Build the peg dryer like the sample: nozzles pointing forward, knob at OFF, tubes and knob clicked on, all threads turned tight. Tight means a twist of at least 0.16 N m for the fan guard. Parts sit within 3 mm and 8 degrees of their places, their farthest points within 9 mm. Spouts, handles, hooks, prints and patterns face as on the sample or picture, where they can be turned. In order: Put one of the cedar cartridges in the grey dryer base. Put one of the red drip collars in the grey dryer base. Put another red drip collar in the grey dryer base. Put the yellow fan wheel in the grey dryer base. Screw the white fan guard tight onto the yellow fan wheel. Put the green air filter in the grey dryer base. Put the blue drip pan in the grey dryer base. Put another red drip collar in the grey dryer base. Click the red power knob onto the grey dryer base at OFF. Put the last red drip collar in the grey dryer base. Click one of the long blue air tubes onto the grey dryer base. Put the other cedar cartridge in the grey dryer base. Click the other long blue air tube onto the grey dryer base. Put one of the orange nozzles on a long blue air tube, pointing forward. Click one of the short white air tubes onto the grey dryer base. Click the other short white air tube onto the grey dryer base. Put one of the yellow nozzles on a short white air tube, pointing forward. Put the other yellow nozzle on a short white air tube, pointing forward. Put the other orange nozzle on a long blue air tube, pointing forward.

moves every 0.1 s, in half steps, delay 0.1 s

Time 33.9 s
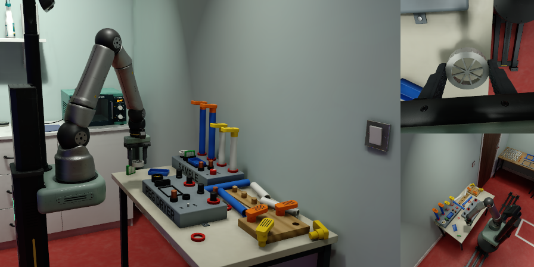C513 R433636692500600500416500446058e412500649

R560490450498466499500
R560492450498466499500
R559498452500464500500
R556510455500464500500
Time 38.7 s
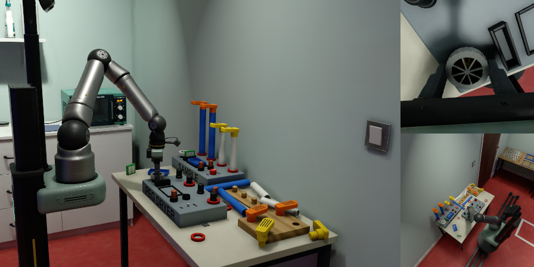C513 R456644673500600500506500400058e393521688

hold
R497502501500500500511
hold
R500502500
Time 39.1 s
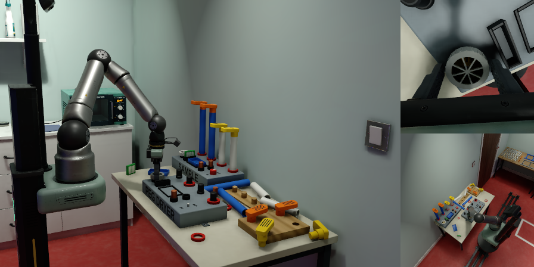C513 R456644673500600500505500400069e393521688

hold
R500500500500478500500
R500500500500436500500
R500500500500406500500
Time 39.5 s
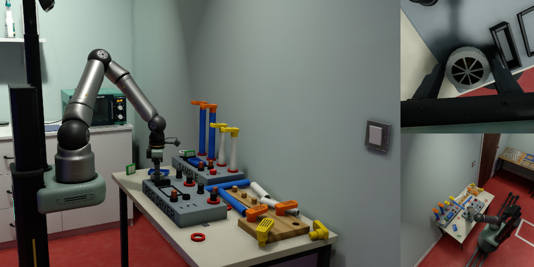C513 R456644673500600500527500404069e395520686

R500500500500398500500
R500500500500398500500
R500500500500398500500
R500500500500398500500
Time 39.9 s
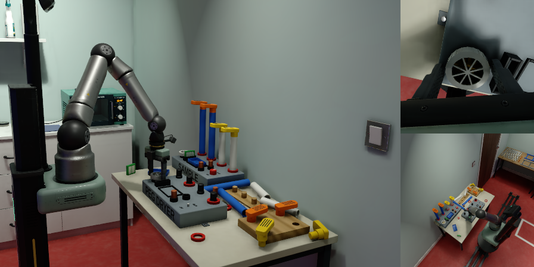C513 R456644673500600500581500442069e399515680

R500500500499398502500
R500498500499398502500
R499498502500398500500
R498500499500398500500
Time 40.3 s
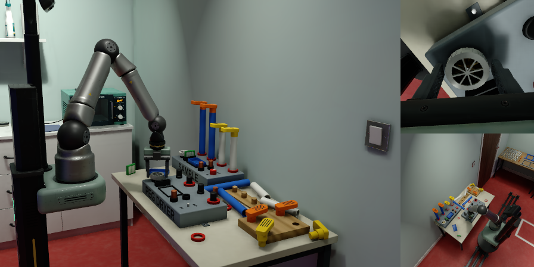C513 R456644673500600499599500516069e405510672

R500500500500398500500e523490474
R502500501499398502500
R500500500499398502500
R501500498502398501500
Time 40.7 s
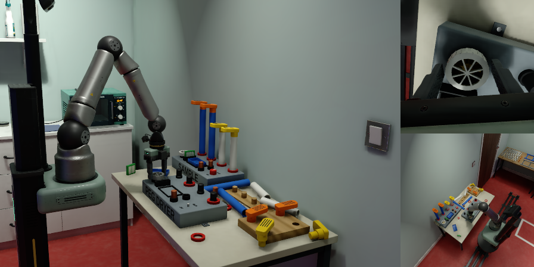C513 R456644673500600499559501581069e410508666

R498500499502398501500
R500500500500398500500
R500500500498398499500
R500500500500400500500
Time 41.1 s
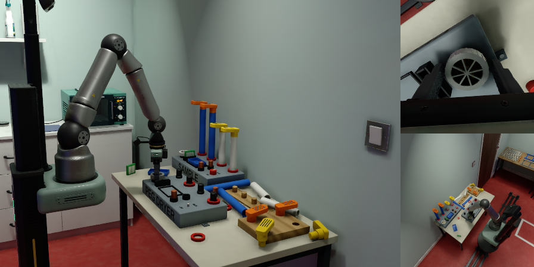C513 R456644673500600500484500599069e415506659

R500500500499400502500
R500500500499398502500
R500500500500398500500
R500500500500398500500
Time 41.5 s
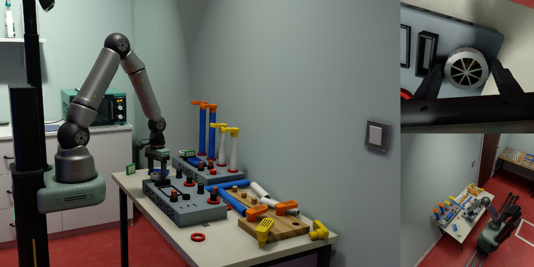C513 R456644673500600500420500559069e420505653

R500500500500398500500e514500481
R500500500500398500500
R500500500499398502500
R500500500499400502500
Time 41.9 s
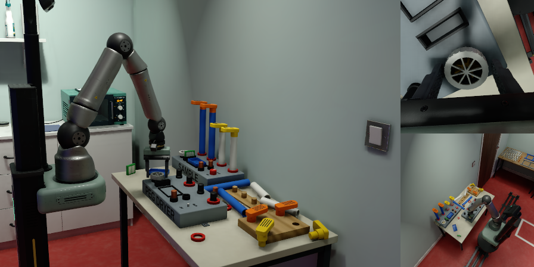C513 R456644673500600500401500485069e423505649

R500500500500400500500
R498500499500398500500
R500500500500398500500
R500500500500398500500
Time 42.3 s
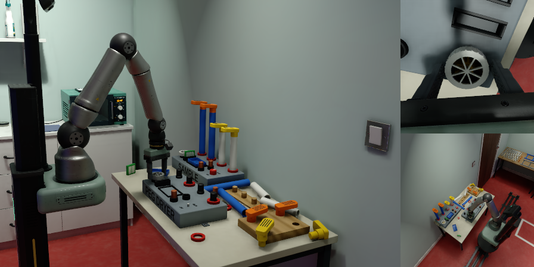C513 R456644673500600499440499420069e427505643

R500500500500398500500
R500500500499398502500
R500500500499398502500
R500500500502398501500e519506474
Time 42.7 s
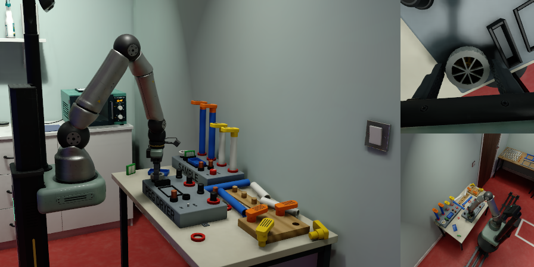C513 R456644673500600499513499401069e432506637

R500500500502398501500
R500500500499400502500
R501500498499398502500e538520451
R500500500500422500500e540522447
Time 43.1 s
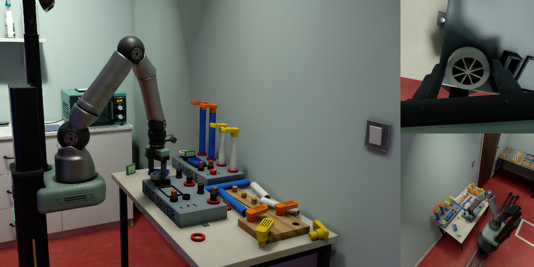C513 R456644673500600499579500439069e437508631

R501500498500464500500
hold
R499500502
R500500500502500501485
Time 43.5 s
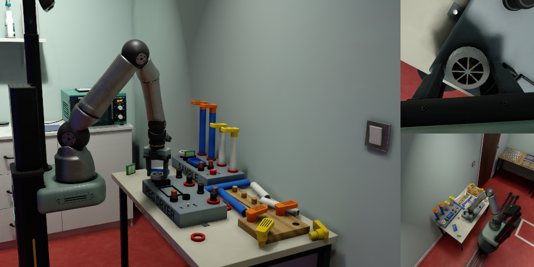C513 R456644673500600499592500462069e442511624

hold
R500500500
hold
hold
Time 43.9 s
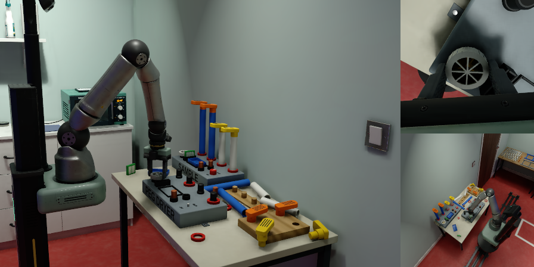C513 R456644673500600500592500462058e442511624

R500500500500502500495
hold
hold
R500500500500544500500e499500502
R497502501500588500500
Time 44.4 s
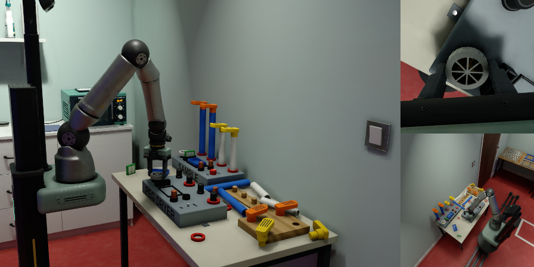C513 R456644673500600500590500457058e442511624

R498502499498604499500
R498502499498606499500
R500502500498606499500
R500502500498606499500
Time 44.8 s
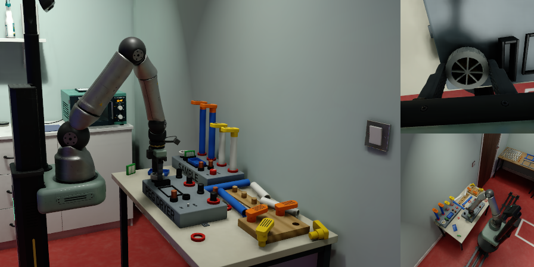C513 R456644673500600500533500406058e438508629

R500502500498606499500
R498502499498606499500
R498502499498606499500
R498502499498606499500
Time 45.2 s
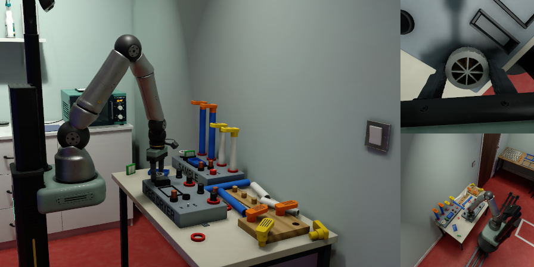C513 R456644673500600500455500411058e433506635

R498502499498606499500
R498502499498606499500
R498502499500604500500
R498502499500604500500
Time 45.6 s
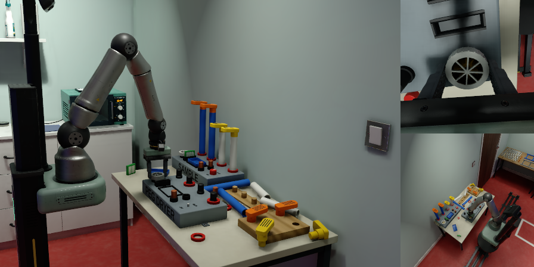C513 R456644673500600500404500471058e429505641

R498502499500606500500
R498502499500606500500
R498502499500606500500
R498502499500606500500
